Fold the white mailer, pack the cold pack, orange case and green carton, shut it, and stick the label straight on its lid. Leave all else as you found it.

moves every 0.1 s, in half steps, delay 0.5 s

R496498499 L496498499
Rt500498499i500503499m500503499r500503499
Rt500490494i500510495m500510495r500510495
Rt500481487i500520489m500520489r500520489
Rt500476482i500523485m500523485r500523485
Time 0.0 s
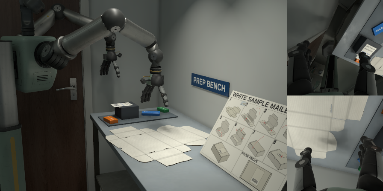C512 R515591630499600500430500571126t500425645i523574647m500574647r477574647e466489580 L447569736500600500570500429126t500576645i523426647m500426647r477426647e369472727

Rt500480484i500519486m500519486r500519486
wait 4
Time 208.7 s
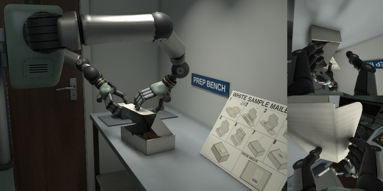C512 R501587574437577511428447456071t500455645i523545647m500543647r477544647e511498503 L475593617562572469560481578067t500543645i523458647m500458647r477458647e366521670

R496506495505500494500 L562510490539592497500e642426467
R494506493505500494500 L559516487538592487500i500498499e617414464
R492504494505500494500t500500499 L557516488534592482500e599420461
R494504495503500495500t500500499i500497500 L555518490534592480500e581450457
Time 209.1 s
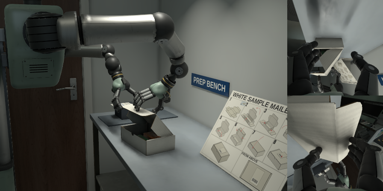C512 R501587574439578512426449455071t500455645i523544647m500543647r477544647e512498501 L483594624526590464591490540096t500557645i523443647m500443647r477443647e400525668

R494506495503500495500 L554522484532588480500e571478456
R494508495504500493500 L552536470527574484500e561504453
R494508495506500492500 L545548454521556488500e557526452
R497508497506500492500 L533556436510528493500
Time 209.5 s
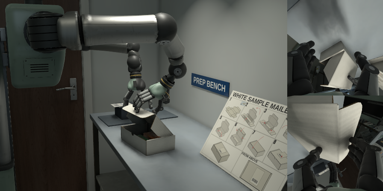C512 R500589574442580514424454454071t500455645i523545646m500543647r477544647e513499497 L496597623508598480594486470109t500564645i523438647m500437647r477438647e425509661

R497508497504500493500 L518556434
R499504498503500495500 L499538454
R499506498503500495500t500499501 L484522473
R500512500506500492500 L485506490499500498500
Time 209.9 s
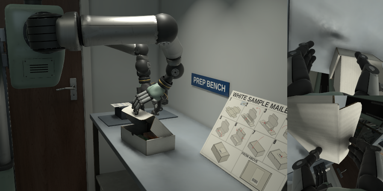C512 R500590573447583517422459452071t500455644i523544646m500543647r477544647e513499494 L509605618513599496554489417110t500565645i523437646m500437647r477437647e438508652

R503520503507500490500i500496501
R507522502507500490500
R509522504506500492500
R510522505504500493500i500497500
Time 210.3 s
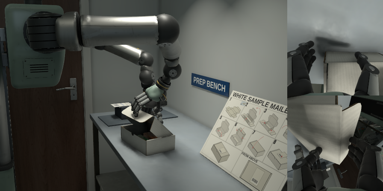C512 R500591573449584519421463452071t500455644i523545646m500543647r477544647e514500491 L510614608514599496552490415110t500565645i523437646m500437647r477437647e443514647

R508522506504500493500t500504500i500497500m500497500r500498500
R505522503505500490500t500506500i500496500m500495500r500497500 Lt500500499
R502522499507500488500t500507500m500493500
R497522497509500487500t500506500i500494500r500494500 L499500498
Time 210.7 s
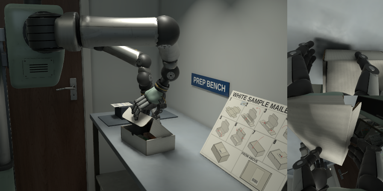C512 R501595573455587522418471450072t500454645i523548647m500544647r477544647e514502489 L509614607514599496552489415110t500565645i523437646m500437647r477437647e442514647

R493522496510502485500t500506500m500492500
R490524493510502483500 Lt500501500
R487522491510500483500t500503500i500496500m500493500r500494500
R487520491508500485500t500501500i500498500m500494500r500495500
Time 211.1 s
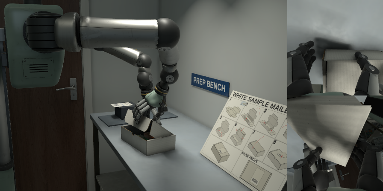C512 R502599574461588526417478449072t500457645i523549647m500547647r477546647e514504487 L509614607514599496552489415109t500564645i523437646m500437647r477437647e442514647

R487516491507502488500t500499500i500499500m500496500r500497500 Lt500501500
R490512495504502493500
R492506494504500493500t500501500i500499500 Lt500501500
R485498490510500485500t500504500i500497500m500495500r500497500
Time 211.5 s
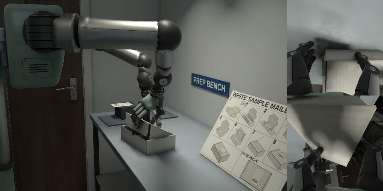C512 R501602573473590533415494448070t500458645i523547647m500546647r477546647e515506480 L509615607514599496552489415109t500564645i523437646m500437647r477437647e442514647

R475488484511500482500t500507500i500496500m500494500r500496500
R470478482503500495500t500506500i500496500m500497500
R472472483491500513500t500497500i500498500m500502500r500502500
R475474486484500523500e503478516 Lt500499500e501502498
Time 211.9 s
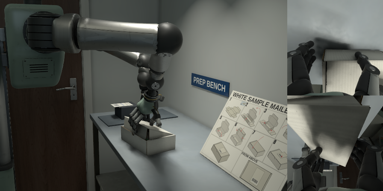C512 R499605572481590538415504448073t500455645i523548647m500546647r477545647e515507476 L509615607514599496552489415110t500565645i523437646m500437647r477437647e442514647

R478480490483500528500e505482524
R478494488482500530500
R480510487483500528500
R482532489487500520500
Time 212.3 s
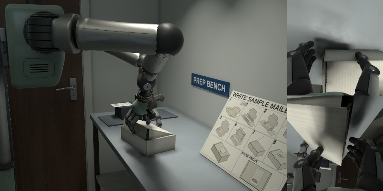C512 R493601569485590540415509448064t500459645i523544647m500541647r477541647e514506472 L509615607514599496552489415110t500565645i523437646m500437647r477437647e442514647

R484544488490500515500
R489540491t500502500
R493526496497498503500
R495512497
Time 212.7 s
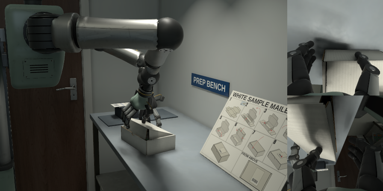C512 R489599567468590530415487449072t500454645i523544647m500543647r477544647e515504476 L509615607514599496552489415110t500564645i523437646m500437647r477437647e442514647

Rt500502501
R495506497499500502500
hold
hold
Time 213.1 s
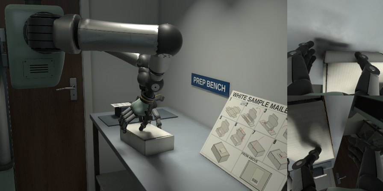C512 R487606565460588525417477449072t500454644i523544647m500543647r477544647e514509479 L509615607514599496552489415109t500564645i523437646m500437647r477437647e442514647

hold
hold
L496496499
Rt500503501
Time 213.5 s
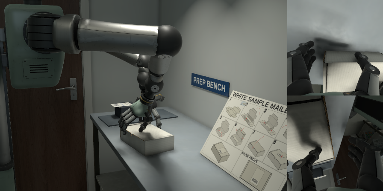C512 R487606565460588525417477449072t500454645i523544647m500543647r477544647e514509479 L509615607514599496552489415109t500564645i523437646m500437647r477437647e442514647

L496496501
Rt500503500
hold
hold
R493482498500500500500 L506474505
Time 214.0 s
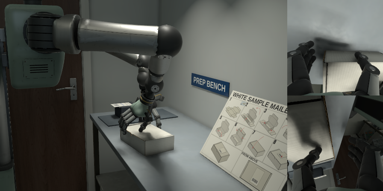C512 R487606565460588525417477449072t500454645i523544647m500543647r477544647e514509479 L509614607514599496552489415109t500564645i523437646m500437647r477437647e442514647

R493446496504500493500 L512442513502498499500
R495414497507500490500t500500501 L509422516502488501500
R494404495505500490500t500499500e501440475 L496420516501474504500i500501500
R495430497504500493500t500498500 L487428520502446506500t500496500i500505500m500503500r500503500
R498470501e499484496 L479442527502418508500t500492500i500508500m500507500r500506500e510432491
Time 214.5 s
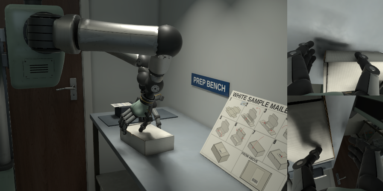C512 R486605565461588525417477449070t500455645i523544647m500543647r477544647e514508478 L510613608514599496552489415109t500564645i523437646m500437647r477437647e442513648

R498496501 L475454530501404512500t500490500i500511500m500510500r500509500e517406478
L478454531501400512500t500490500i500511500m500511500r500511500e515410473
L474460533501398510500i500511500m500511500r500511500e508436479
L471466536499398511500t500494500i500511500m500511500r500511500e498460492
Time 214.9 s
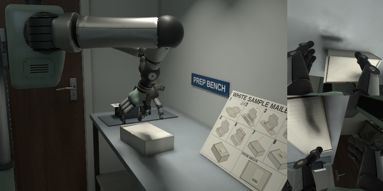C512 R486589565467590530415486449070t500456645i523544647m500543647r477544647e514497472 L510598611513599499564491423109t500564645i523438646m500437647r477438647e441505649

L465476544495398510500t500494500i500512500m500511500r500511500e486478508
L461488551492400507500t500493500i500505501m500511500r500511500e472500527
L460496555491400505500t500492500i500505501m500505500r500505500e463504536
L458498556489400505500t500491500i500504500m500504500r500505500e455508540
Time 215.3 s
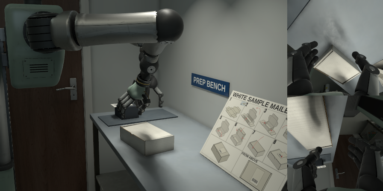C512 R486588565467590530415486449071t500455645i523544647m500543647r477544647e514498472 L506588618503600507599498484088t500554645i523450646m500448647r477448647e443487646

L457498554489398505500t500491500e448518544
L457500554489398505500t500498500i500503500m500504500r500504500e443526546
L457498554490400503500i500501500m500501500r500501500
L454498557490400503500t500498500
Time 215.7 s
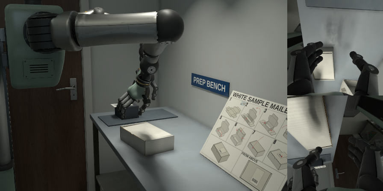C512 R486588564467590530415486449071t500454645i523544647m500543647r477544647e514498472 L498584628494600501583505556069t500548645i523460647m500461647r477461647e436484651

L450498558491400498500t500495499i500502499m500502499r500502499
L448498559492400494500t500499500i500499500m500500499r500499500
L447498559493398492500t500498500i500499500m500499500r500499500e385526536
L448498559495400491500e392518523
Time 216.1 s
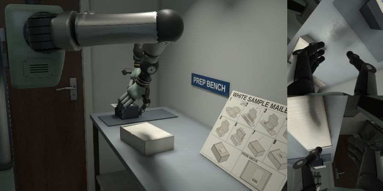C512 R486587565467590530415486449071t500454645i523544647m500543647r477544647e514497472 L490584640495599488521513597059t500541645i523464647m500464647r477464647e422488662

L449498561495400489500
L450498558497400488500t500499500
L448500559497400490500
L450504558497400490500
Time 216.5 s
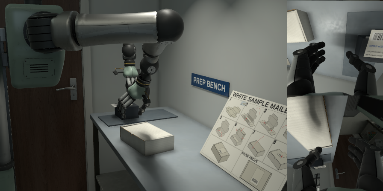C512 R486588565467590530415486449071t500454645i523544647m500543647r477544647e514497472 L479584653509598482450520584056t500539645i523465646m500465646r477465647e398495672

L450524558497406490500
L450548558499412490500
L464544540502440493500
L486518515501476498500
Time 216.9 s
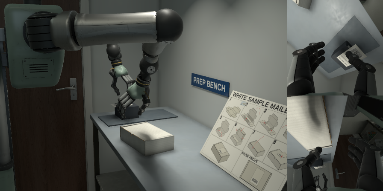C512 R486587565467590530415486449071t500454645i523544647m500543647r477544647e514498472 L469584667527596494408527527057t500538645i523464647m500464647r477464647e375499673

hold
L501498496
hold
hold
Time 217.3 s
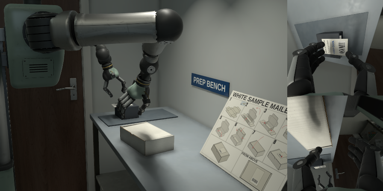C512 R486587565467590530415486449071t500454645i523544647m500543647r477544647e514498472 L458591680531594512413534464057t500538645i523464647m500464647r477464647e364503672

hold
R497496497 L499496496
R497496497
hold
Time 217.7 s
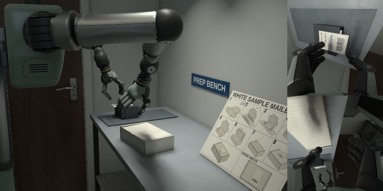C512 R486588565467590530415486449071t500454645i523544647m500543647r477544647e514498472 L458592681531594514415534460057t500538645i523464647m500464647r477464647e364503672

hold
L500532494
R497498497 L504562491502502499500
L504560493
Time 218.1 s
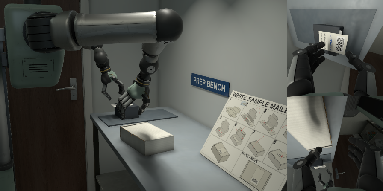C512 R486587565467590530415486449071t500454645i523544647m500543647r477544647e514497472 L458592681531594514415534460057t500538645i523464647m500464647r477464647e364503672

L506540498t500498500i500502500m500502500r500502500
L509520502500500500500i500501500m500501500
L513506502t500494500i500503500m500503500r500503500
L511494503t500497500r500503500
L506488500t500495500i500505500m500505500r500505500
